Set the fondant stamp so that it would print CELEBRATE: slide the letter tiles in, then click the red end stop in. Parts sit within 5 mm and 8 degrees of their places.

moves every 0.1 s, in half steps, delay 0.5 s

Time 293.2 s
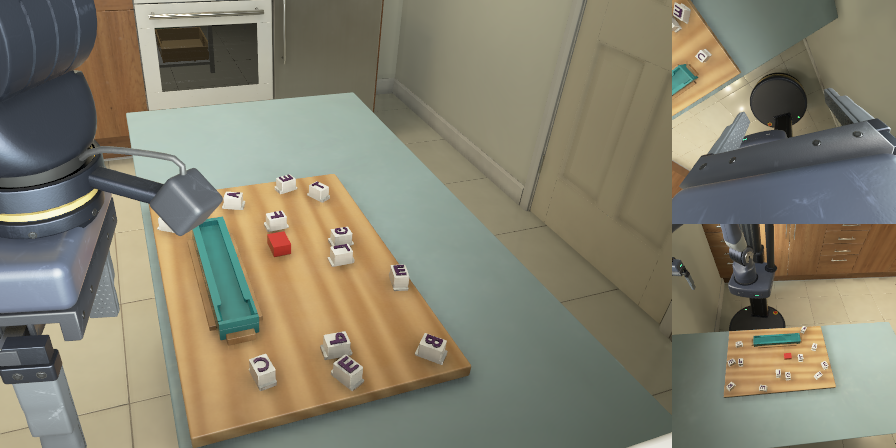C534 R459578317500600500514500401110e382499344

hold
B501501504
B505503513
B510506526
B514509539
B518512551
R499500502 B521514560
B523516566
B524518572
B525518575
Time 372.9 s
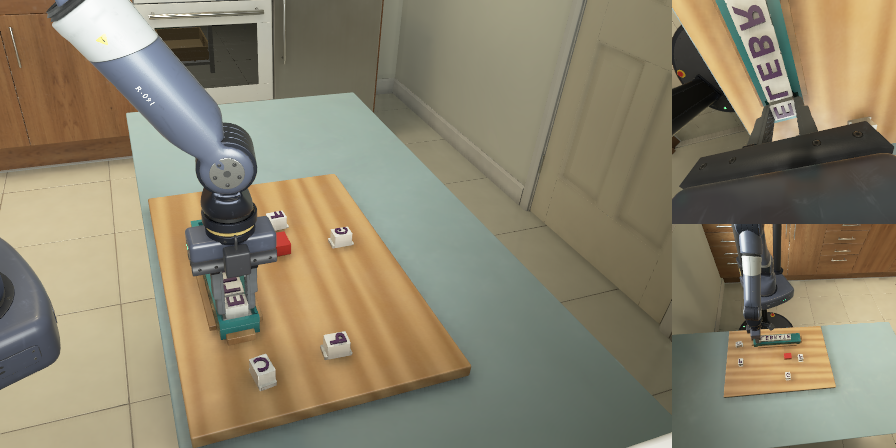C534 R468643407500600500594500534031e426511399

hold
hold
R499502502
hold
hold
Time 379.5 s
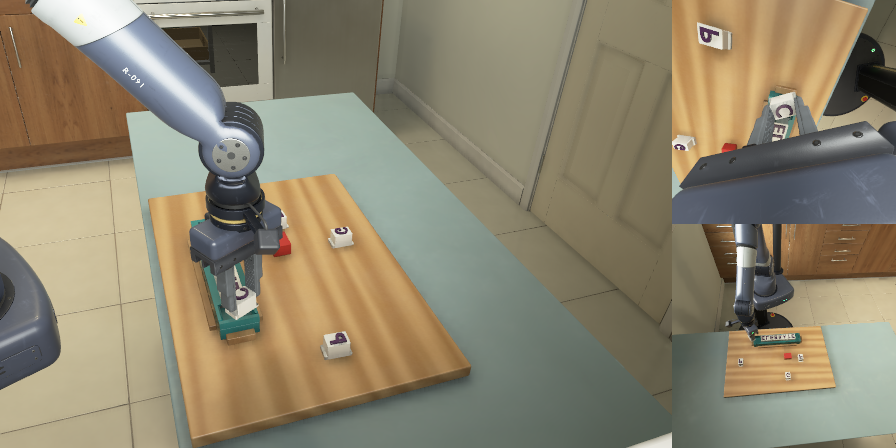C534 R470633401500600500423500436031e420507395

hold
hold
hold
R500508500502502499500
R500518500
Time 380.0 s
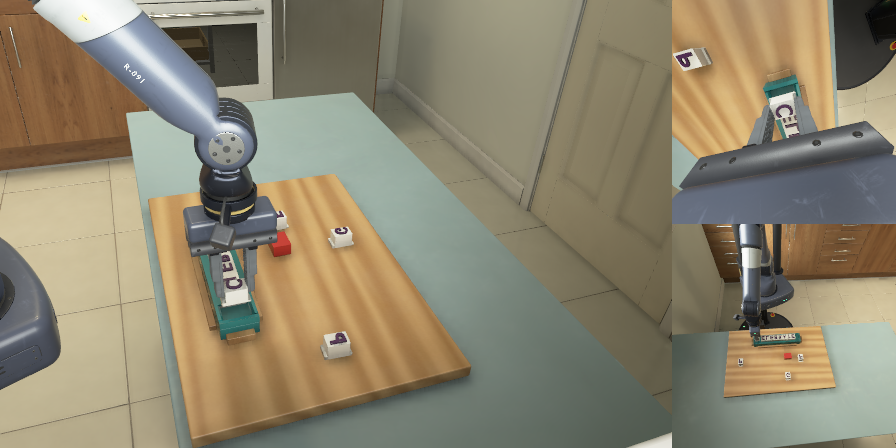C534 R468635406500600499406499465031e420507397

R501526498
R500530500
R500526500
R498518499
R497510503
R496504507
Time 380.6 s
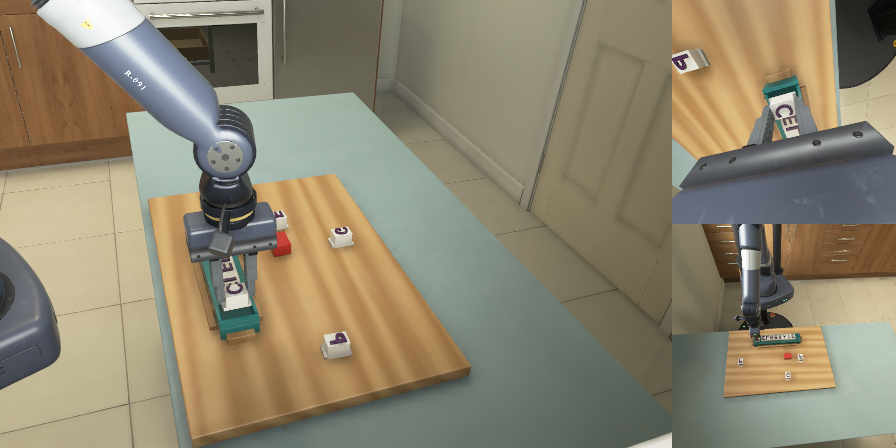C534 R468638406500600501406500466031e423509397

R493504517
R490502522
R489502526
R489502524
R492500521
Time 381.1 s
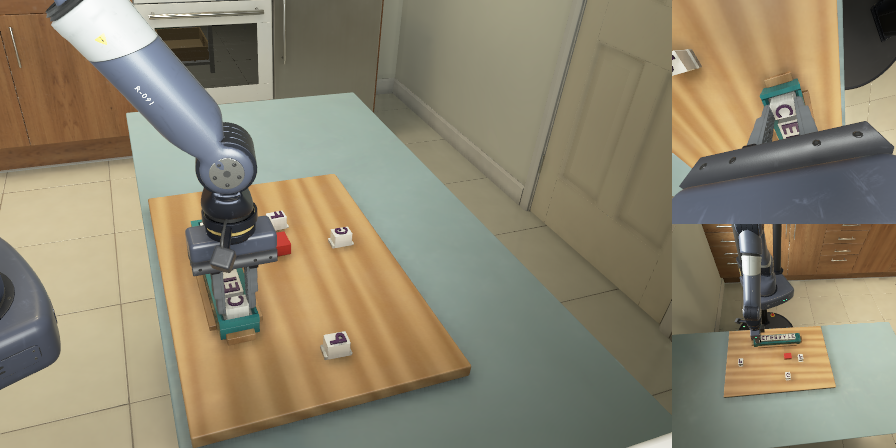C534 R468642406500600500406500466031e426511398

R494500515
R498500508
R499500504
hold
hold
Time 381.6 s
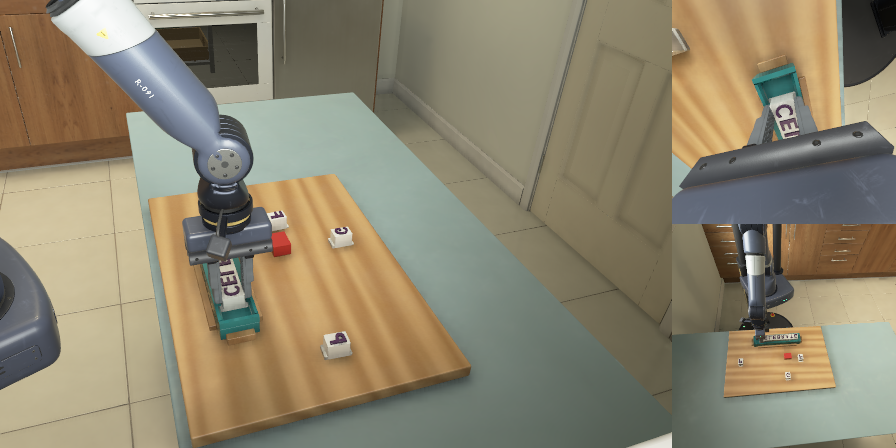C534 R466642412500600500406500466031e425510401

R500500500500500500500
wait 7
R500500500500500500513
hold
hold
hold
R498496499
R498488499
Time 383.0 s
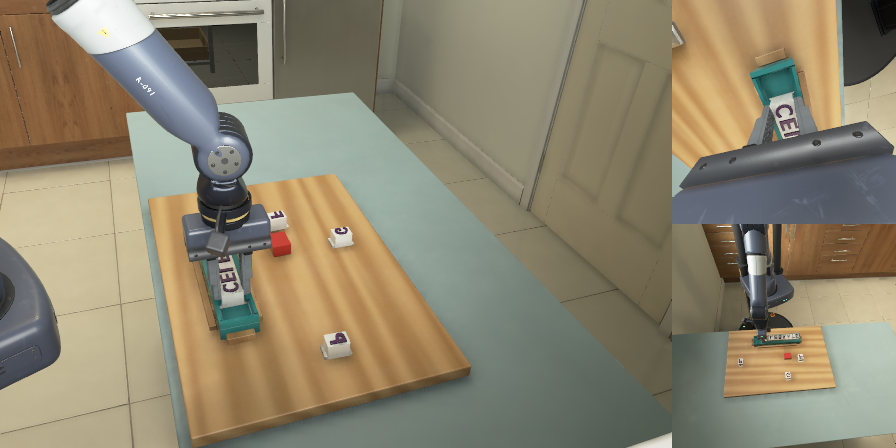C534 R465642413500600500406500466031e425510402

R499480504502498501500
R501476511502490501500
R507476519500478500508
R513482535500460500500
R520490549500442500500
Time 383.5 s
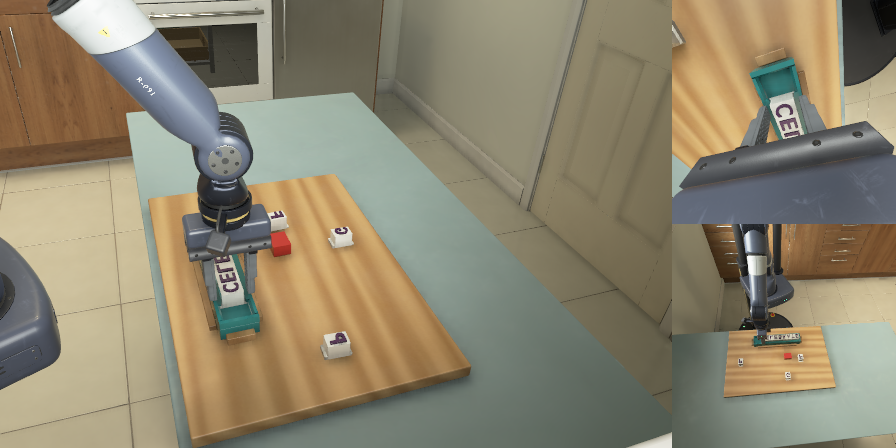C534 R465642413500600500406500466044e424510402

R521498560500428500500
R524500565500422500500
R526500565500422500500
R525498567502420501500
R525500567502420501500
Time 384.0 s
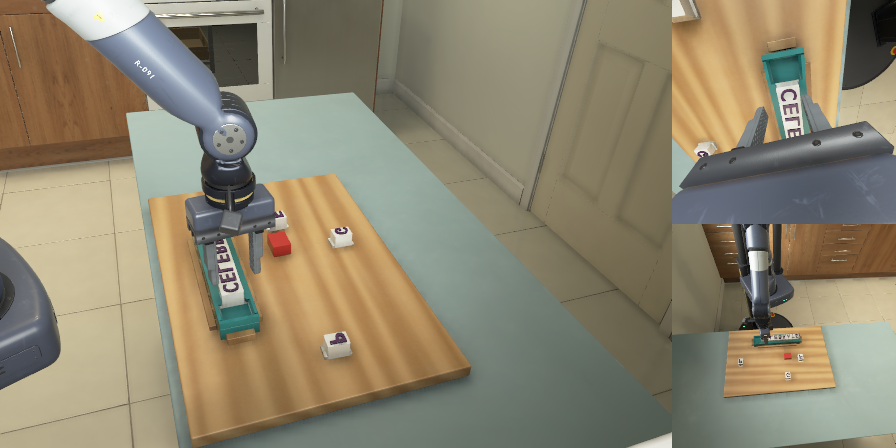C534 R467636419500600500416500445052e422509404

R524504565501422498500
R521506560501428498500
R519506551502438501500
R513504535502456501500
R507502521500474500500
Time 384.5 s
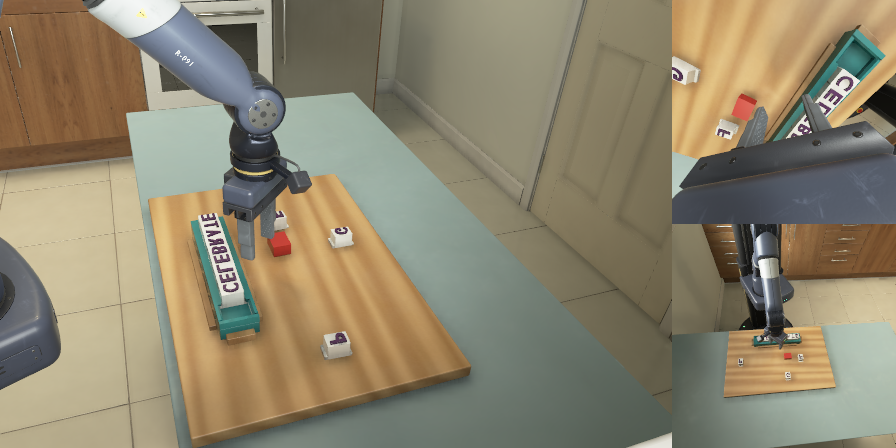C534 R474636437499600500476500403052e426514413

R504500509500488500500
hold
R499500498
hold
hold
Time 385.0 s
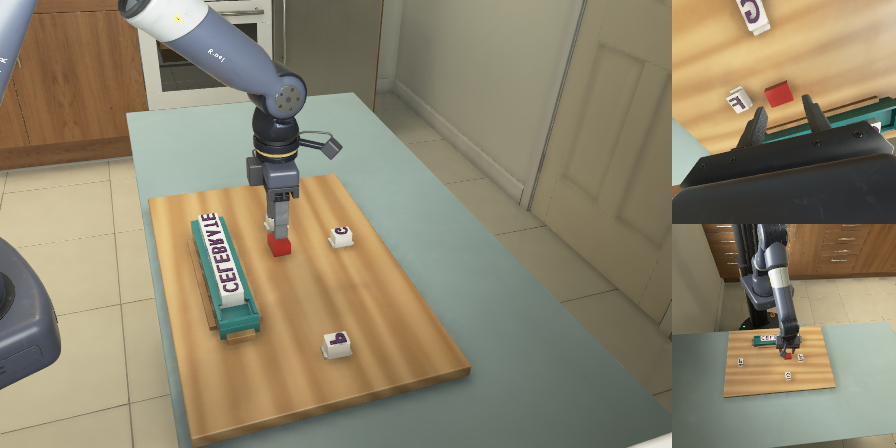C534 R479638451499600500532500405052e429519420

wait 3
R499498498
hold
R499498498
hold
hold
R500508500501498498500
R500518500
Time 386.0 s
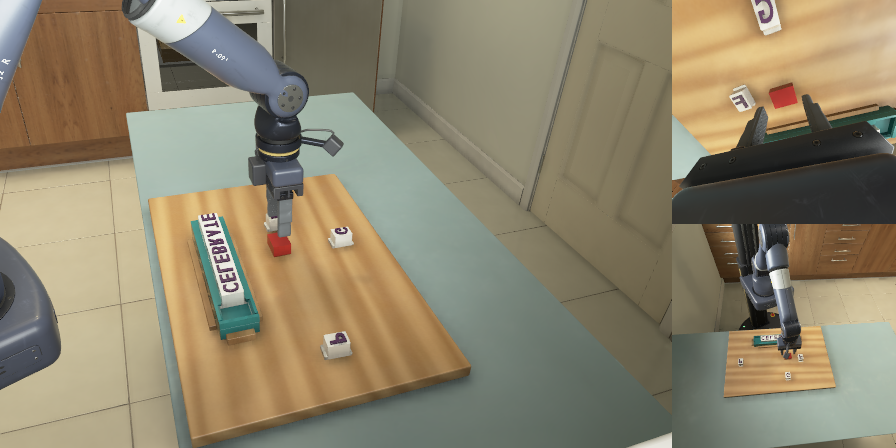C534 R480638452499600500535500406052e430519420

R498530499
R498540499
R500534500
R499524498500500500478
hold
R499502498
hold
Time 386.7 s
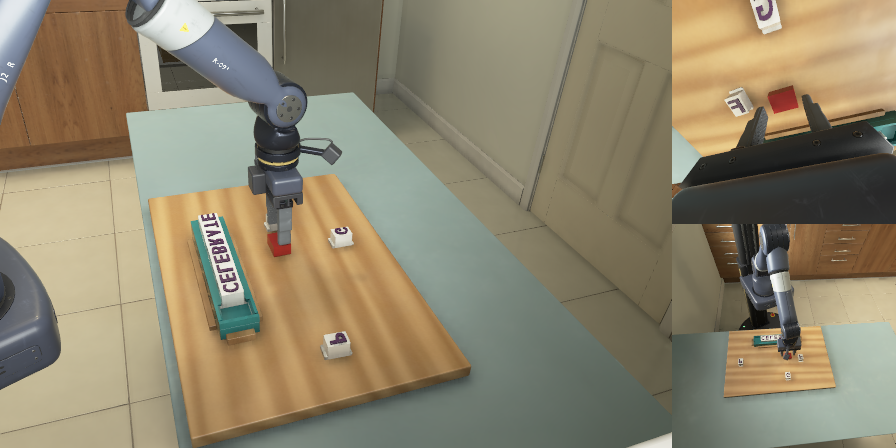C534 R480644452500600500536500407052e432522422

hold
hold
R500494500
R500476500
R499454498501498498500
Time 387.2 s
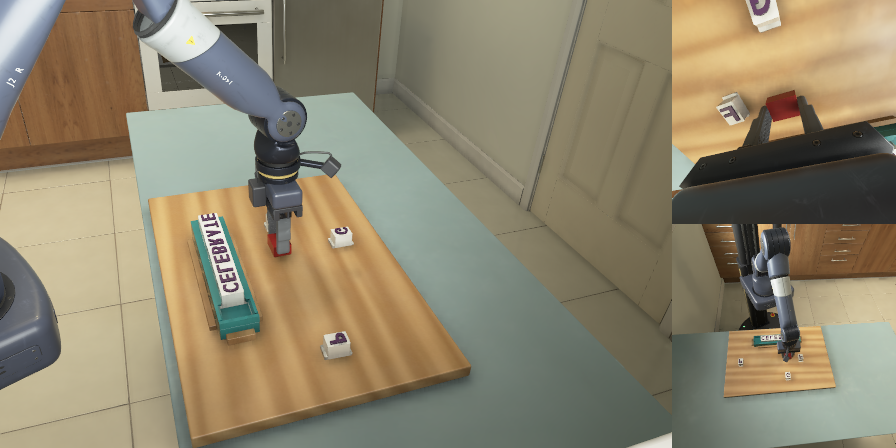C534 R480648452500600500536500407039e434524423

R495440486501488498500
R491440473500474500500
R487458449499452502500
R481478424499432502500
R477492409500416500500
R475496402498406499500
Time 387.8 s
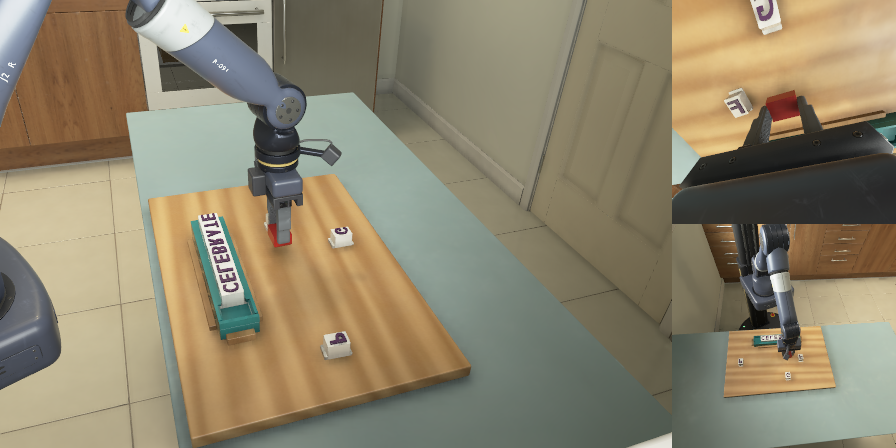C534 R479639451501600500539500408039e429519420

R474500399498402499500
R474502399498404499500
R476504406500410500500
R479506418500422500500
R485506440498442499500
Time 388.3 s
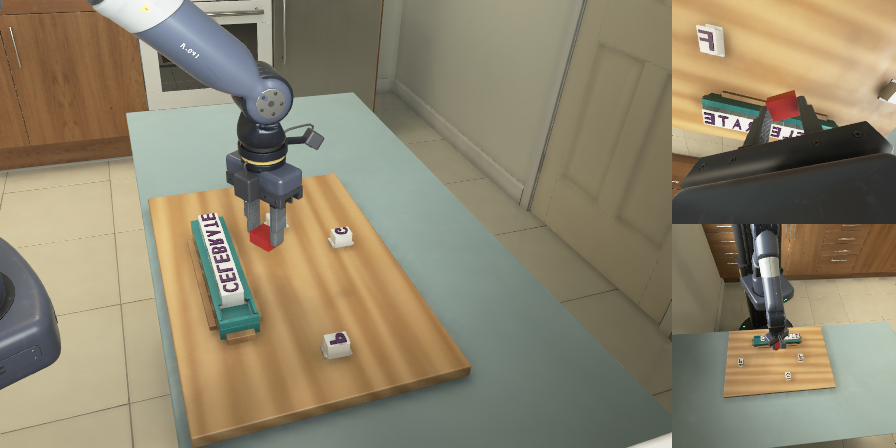C534 R474633430500600501588500453039e423511408

R491502464498464499500
R494500484498482499500
hold
hold
hold
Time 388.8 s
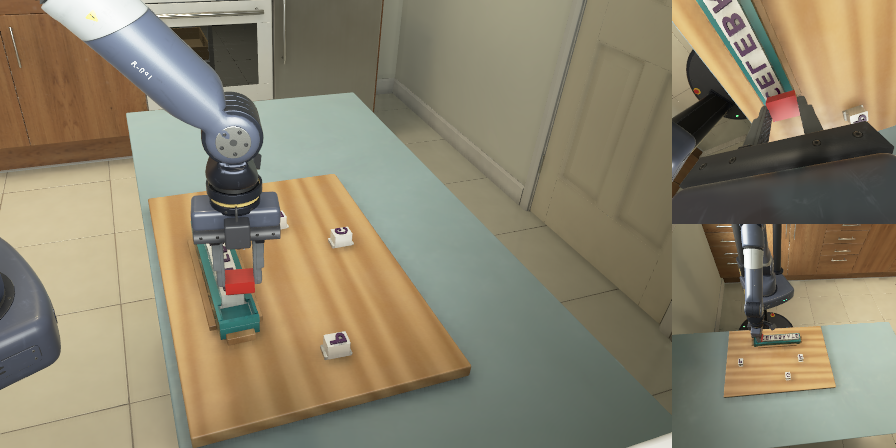C534 R469634407500600501596500527039e420507397

R500500500
hold
hold
R500510500
R502520501
R502524501
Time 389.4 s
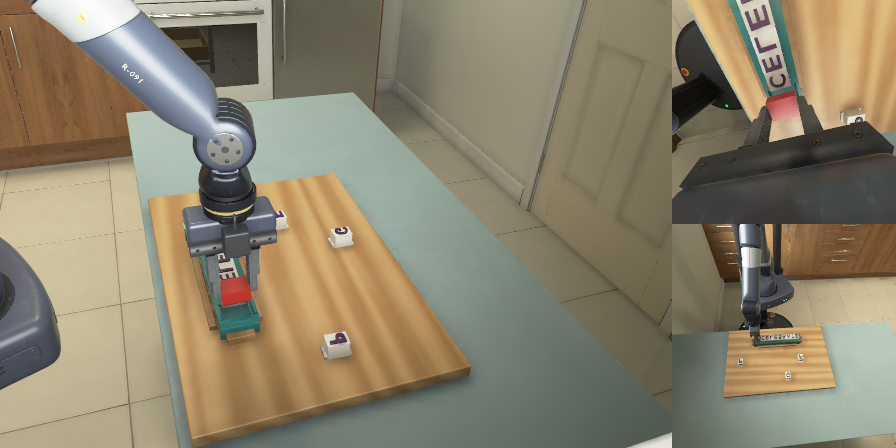C534 R468635405500600500594500534039e420507397

R500524500
R500520500
R500514500
R498510499
R499508498
R501510498
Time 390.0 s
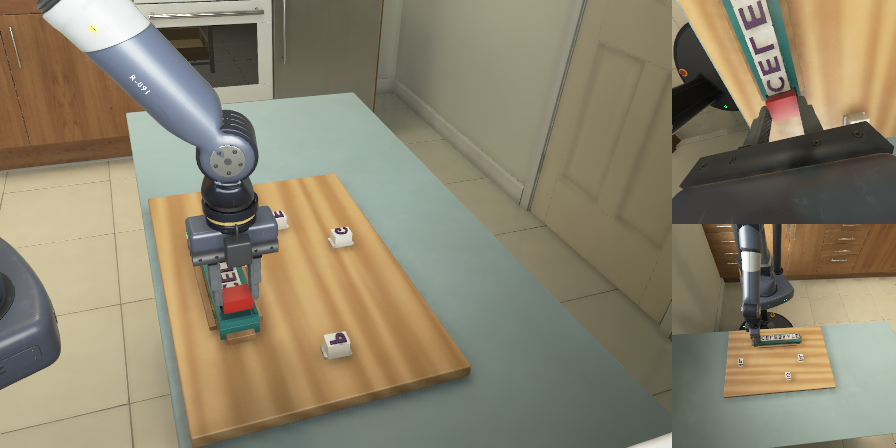C534 R468640406500600500594500534039e424509397

R500510500
R500514500
R500516500
R502516501
hold
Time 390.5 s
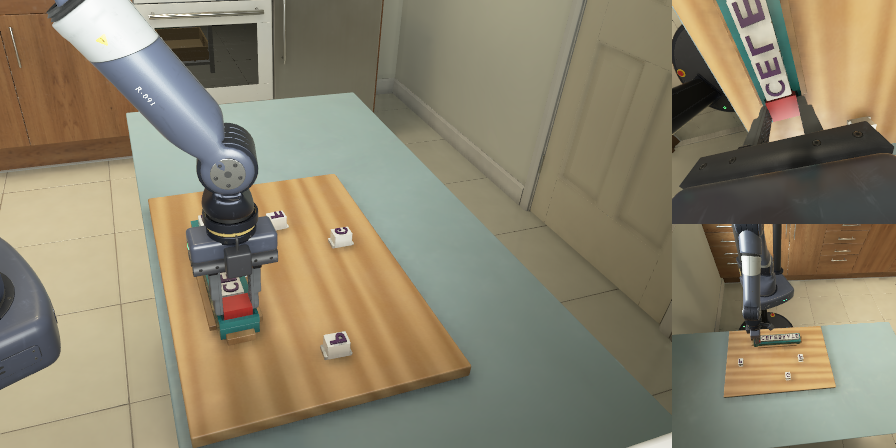C534 R468642406500600500594500534039e427511398

hold
R502508501
R502502501
R502498501
R502496501
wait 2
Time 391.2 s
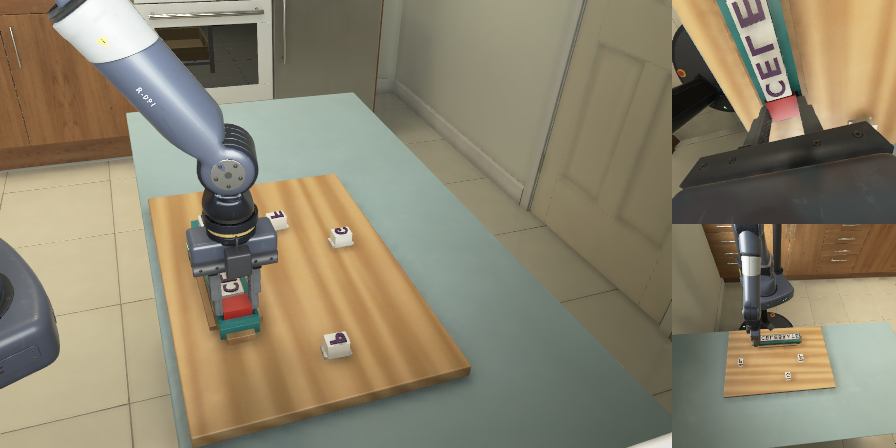C534 R468643406500600500594500534039e427511398

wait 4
R502500499501500498515
hold
R498500499
hold
R498498499
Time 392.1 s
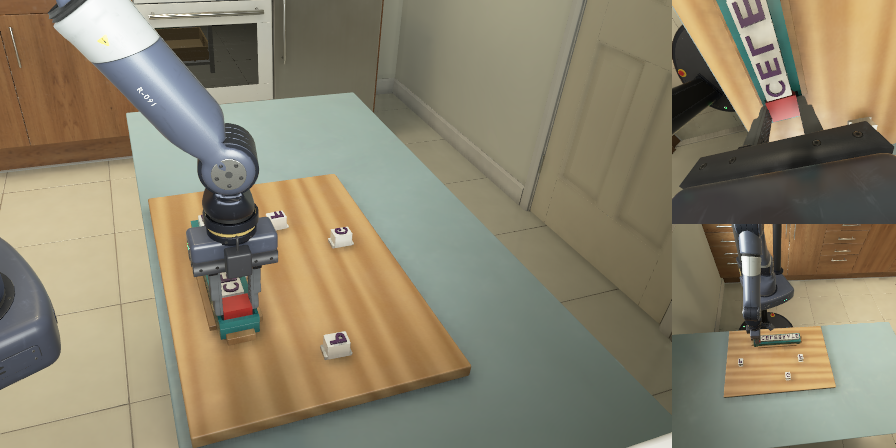C534 R468643406499600500594501534039e427511398

R500488500
R498474499500500500526
R488452497
R477434494
R467418491
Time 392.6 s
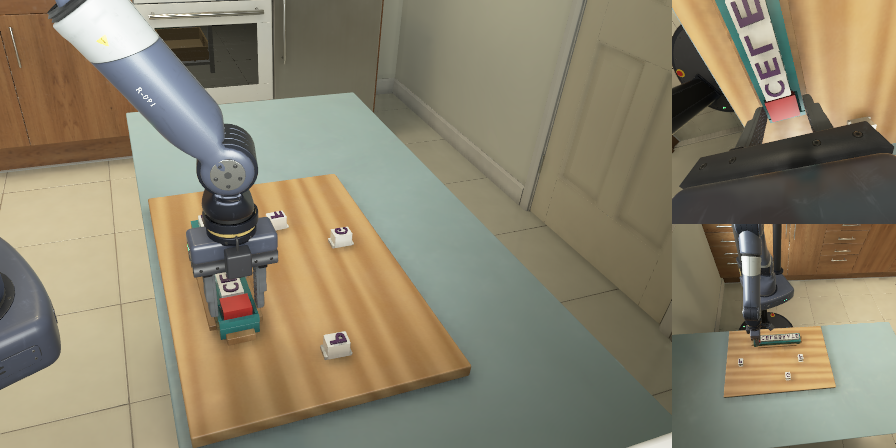C534 R468643406500600500594500534054e426511398

R463412490
R461414489
R465426490
R477446494
R487468496
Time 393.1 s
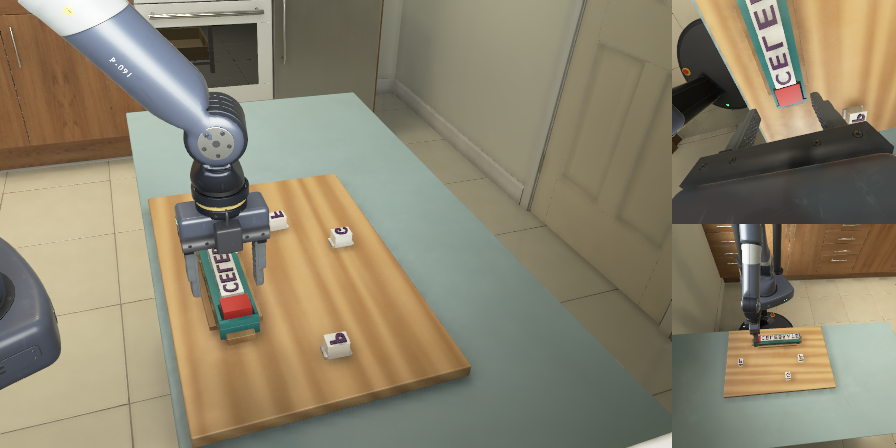C534 R464628405500600500594500534080e412503395

R494486498
hold
hold
hold
hold
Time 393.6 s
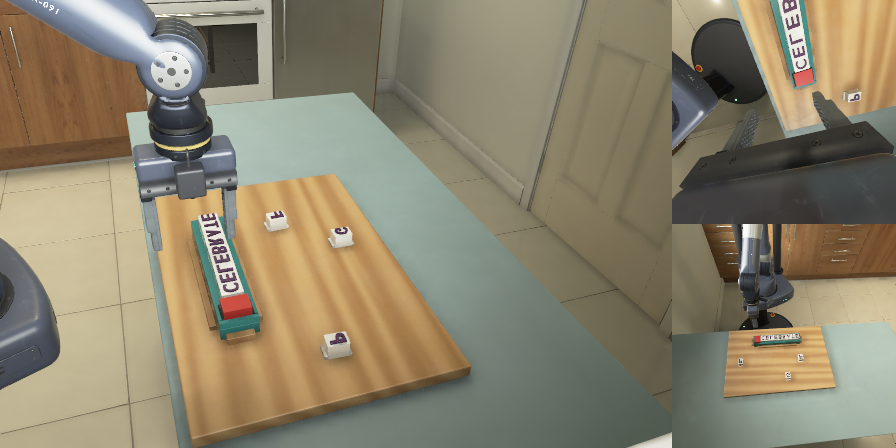C534 R456611402500600500594500534080e392498391

hold
hold
hold
R502500501
hold
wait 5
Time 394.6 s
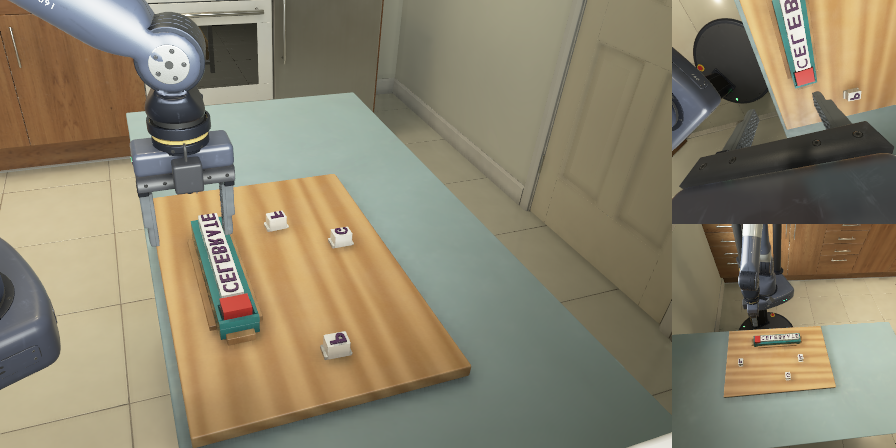C534 R456610403500600500594500534080e392498391

hold
hold
hold
hold
hold
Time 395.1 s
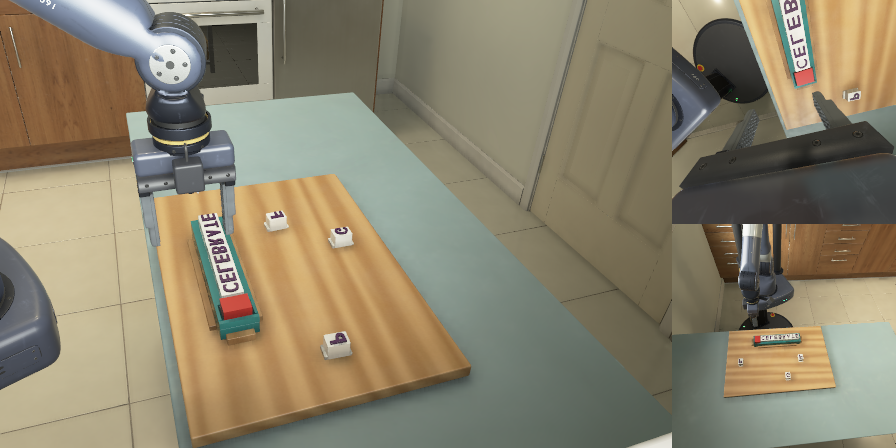C534 R456610403500600500594500534080e392498391

hold
hold
hold
hold
hold
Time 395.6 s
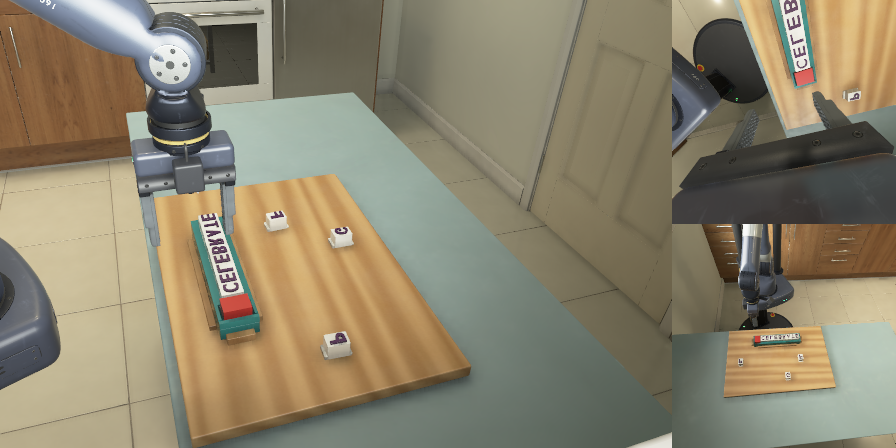C534 R456610403500600500594500534080e392498391

done
